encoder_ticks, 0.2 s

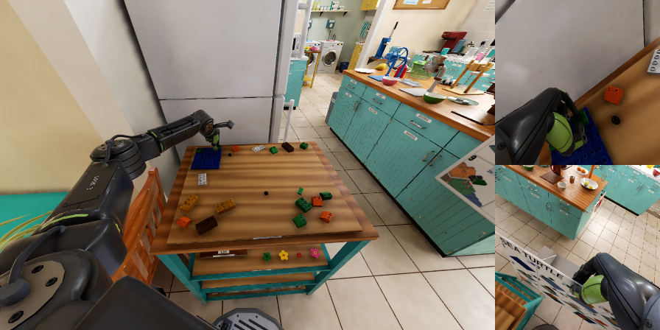R joints 134 52 -86 46 -104 113 -128, 478 -500 1288, 7 41 -91, 54 -78 -32, 0, tips 16 40 124, 21 54 126, 5 53 125, -12 52 121, -27 50 109. L joints 78 49 -81 60 59 -56 43, 657 441 883, 1 -1 -100, -91 -42 -1, 8, tips 18 -30 107, 18 -62 108, 6 -44 68, -10 -42 60, -22 -40 54. Torso joints 383. Base. Head 24 41. Camera 101 33 1360, 69 30 -66, 40 -92 0
3567,2639,1066,2576,869,3329,596,0,16,40,124,21,54,126,5,53,125,-12,52,121,-27,50,109,2939,2605,1128,2727,2720,1408,2541,8,18,-30,107,18,-62,108,6,-44,68,-10,-42,60,-22,-40,54,383,0,0,2048,2316,2518

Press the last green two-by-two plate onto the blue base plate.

3568,2637,1066,2574,869,3329,595,0,18,59,116,20,39,119,5,50,123,-12,50,121,-27,50,109,2939,2606,1129,2728,2719,1408,2542,4,18,-32,105,18,-58,107,6,-44,68,-10,-42,59,-22,-40,54,383,0,0,2048,2315,2518
